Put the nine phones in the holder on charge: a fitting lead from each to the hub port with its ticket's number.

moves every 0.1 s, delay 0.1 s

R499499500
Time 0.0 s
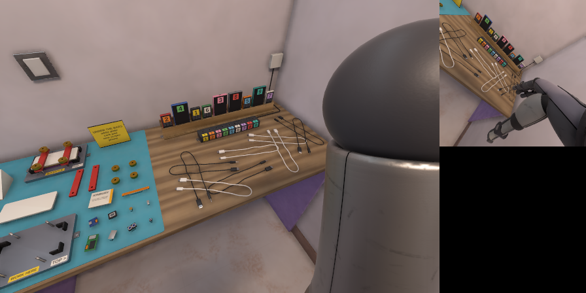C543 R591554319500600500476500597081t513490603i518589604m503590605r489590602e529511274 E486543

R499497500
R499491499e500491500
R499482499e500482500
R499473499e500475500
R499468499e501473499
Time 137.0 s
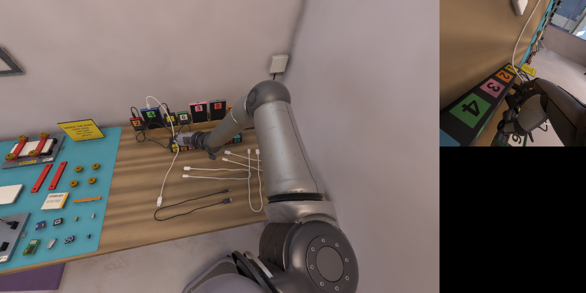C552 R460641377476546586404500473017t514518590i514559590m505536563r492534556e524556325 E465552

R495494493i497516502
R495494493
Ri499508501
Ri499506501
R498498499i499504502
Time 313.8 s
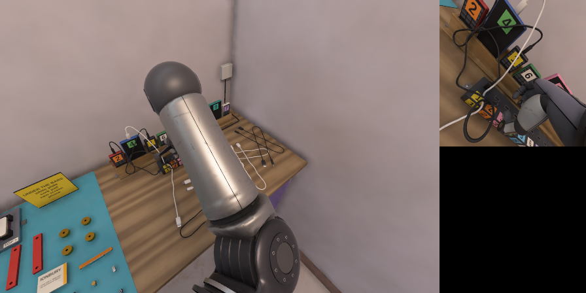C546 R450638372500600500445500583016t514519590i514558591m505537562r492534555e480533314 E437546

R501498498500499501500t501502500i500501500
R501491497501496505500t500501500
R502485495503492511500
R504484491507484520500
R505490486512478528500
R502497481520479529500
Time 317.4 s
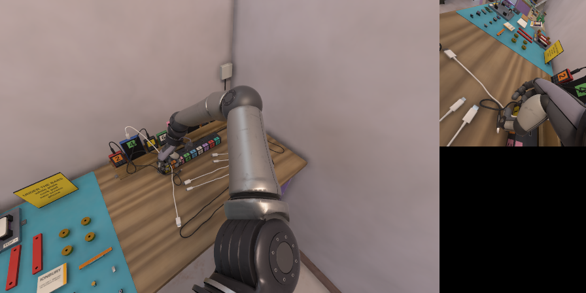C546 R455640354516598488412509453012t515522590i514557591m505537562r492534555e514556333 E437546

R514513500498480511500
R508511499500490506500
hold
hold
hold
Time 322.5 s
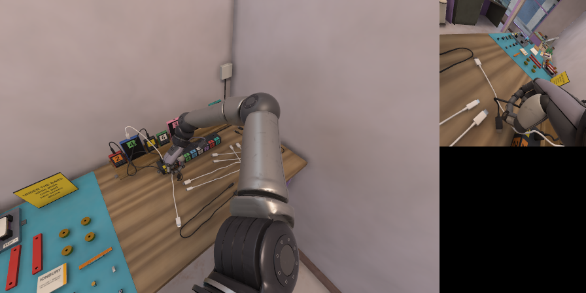C546 R458634347508599489423500437000t515531591i516543592m505538553r492536547e523555332 E437546

R477486455499498500500
R476493451499498500500
R479495448
R482494447
R487488447500501500500
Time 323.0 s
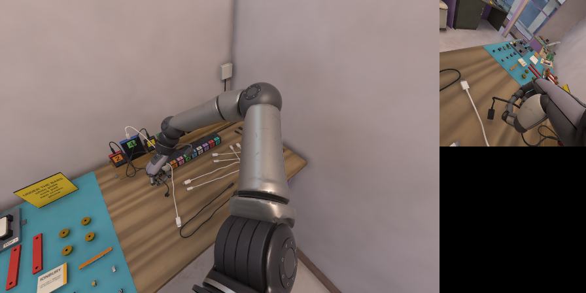C546 R448629327509599488424499435000t515531591i516543592m505538553r492536547e520548330 E437546

R490483449501503500500
R489486456
R488492465501502500500
R490498479
hold
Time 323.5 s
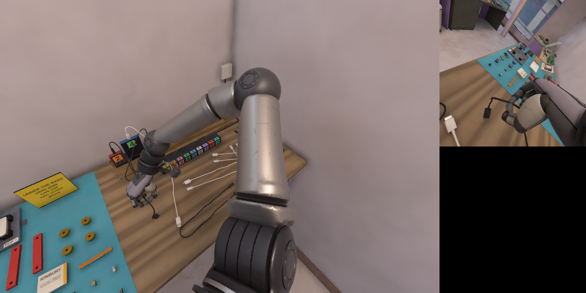C546 R443624308509599489423500437000t515531591i516543592m505538553r492536547e516540328 E437546

hold
R500499499
hold
hold
hold
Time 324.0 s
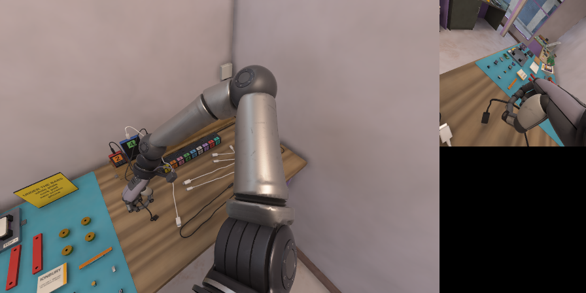C546 R442625307509599489422500437000t515531591i516543592m505538553r492536547e515540327 E437546

hold
hold
hold
hold
hold
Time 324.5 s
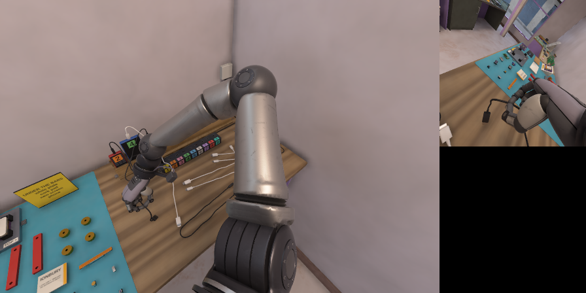C546 R442625307509599489422500437000t515531591i516543592m505538553r492536547e516540327 E437546

hold
hold
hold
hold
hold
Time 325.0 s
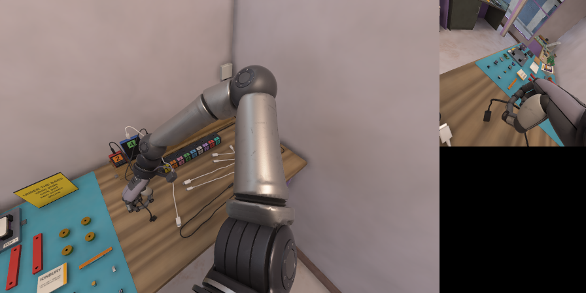C546 R442625307509599489422500437000t515531591i516543592m505538553r492536547e516540327 E437546

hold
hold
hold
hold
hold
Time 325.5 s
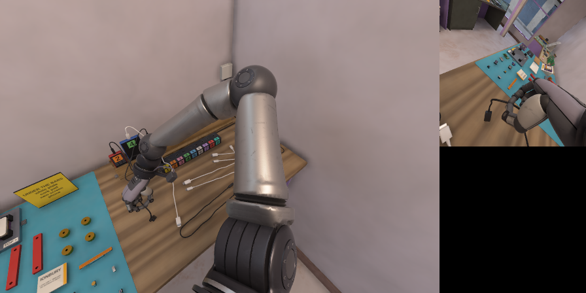C546 R442625307509599489422500437000t515531591i516543592m505538553r492536547e516540327 E437546

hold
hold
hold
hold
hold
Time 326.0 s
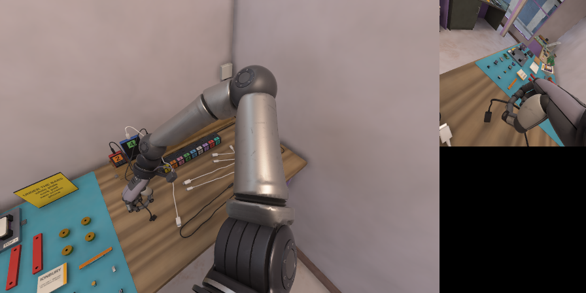C546 R442625307509599489422500437000t515531591i516543592m505538553r492536547e516540327 E437546

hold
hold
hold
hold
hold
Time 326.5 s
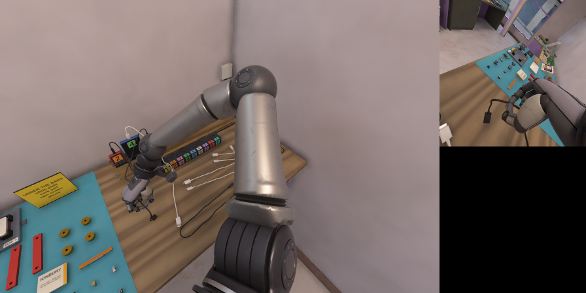C546 R442625307509599489422500437000t515531591i516543592m505538553r492536547e516540327 E437546

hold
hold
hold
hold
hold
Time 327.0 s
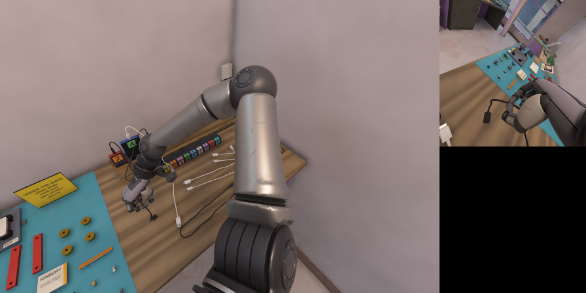C546 R442625307509599489422500437000t515531591i516543592m505538553r492536547e516540327 E437546

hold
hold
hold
R499510498500498500500
R497522498500495500500
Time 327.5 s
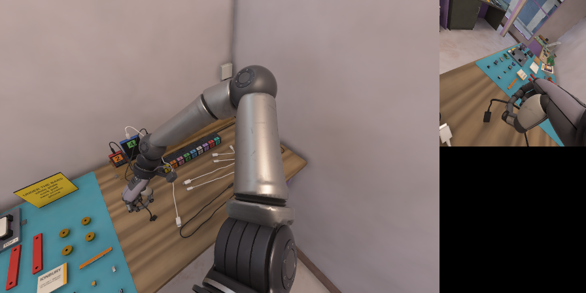C546 R442625307509599489423500437000t515531591i516543592m505538553r492536547e515540328 E437546

R493531497500494500500
R487533497500493500500
R483533497500493500500
R480533498500493500500
R477532501500493501500
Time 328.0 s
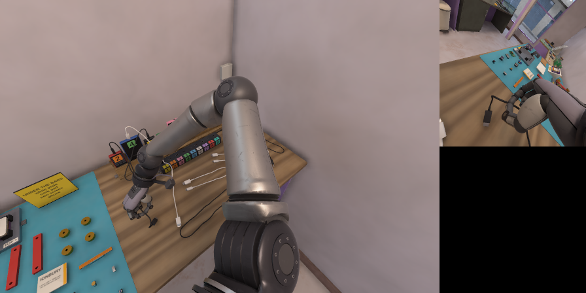C546 R438637306510599490428500430000t515531591i516543592m505538553r492536547e506547330 E437546

R476531504500493501500
R475529507500493501500
R476526509500493500500
R479522509500493500500
R483519509500494500500t500509496
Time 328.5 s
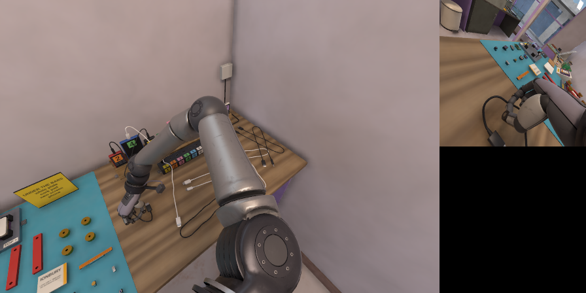C546 R427651309511599491437500422000t515531591i516542592m505538553r492536547e489561330 E437546

R489512505500496501500t499502499i500500498m500500502r500499502
Rt498488502i498516501m500499504r500498505
Rt498478502i497526501m500498507r500498507
R501499499501500500500t498479502i497525501m500499507
Rt499486500i499514499m500500505r500500504
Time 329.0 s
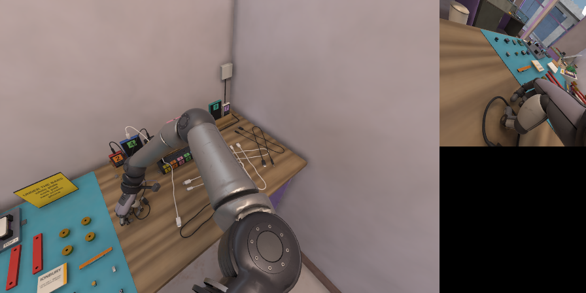C546 R423656311511599491441499419020t514516593i514562593m505536558r492534553e486565329 E437546

Rt499495499m500501503
Ri500501500
R500498499
R500493499
R501487499
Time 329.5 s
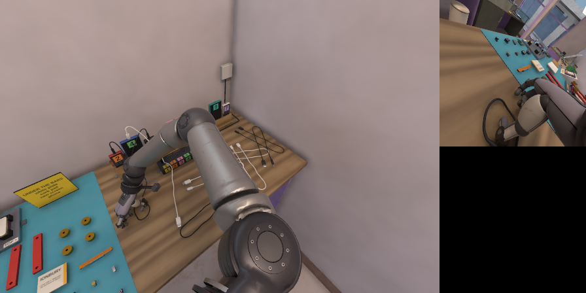C546 R423655311511599492441500419033t512508592i513571592m505537562r492534556e486565329 E437546

R503479496
R507472492
R513469490
R518471490
R515481493
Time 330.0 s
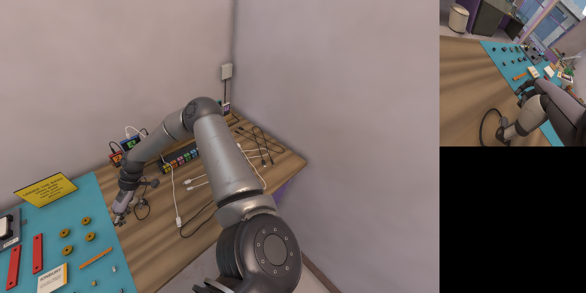C546 R426645309511599492441500419033t512508592i513571593m505537562r492534556e490558330 E437546

R508490496
hold
hold
hold
R501495500500491501500t501508499i501492499
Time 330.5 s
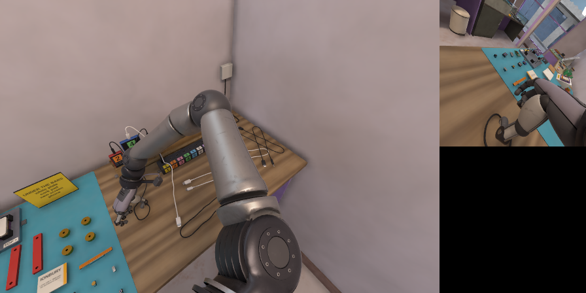C546 R429642308511599492441500419033t512508592i513571593m505537562r492534556e495554330 E437546

R502492500500481501500t502512499i501488499
R503492501502467502500
R504496501503456503500t501509499i501489500
R504499502506449503500i501495500
R504500502508447503500t501504500i501495500
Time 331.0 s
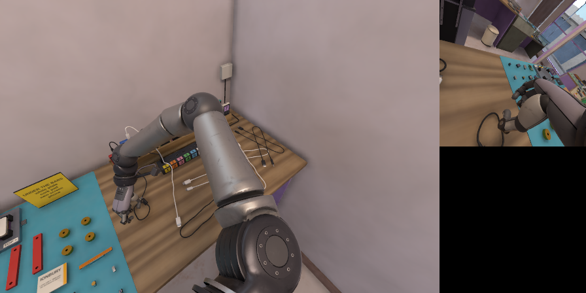C546 R431640309510600501487502401011t514522591i514555592m505537562r492534556e487555328 E437546

R504501502510447502500t500501500
R504502503512448500500t499496499i500495498m500500499r500500499
R503502504514448498500t500498500i500499500m500499500r500500499
R502502504516448497500t500500499i500499500
R502502505517449495500t501505499i501497499m500500499r500500499
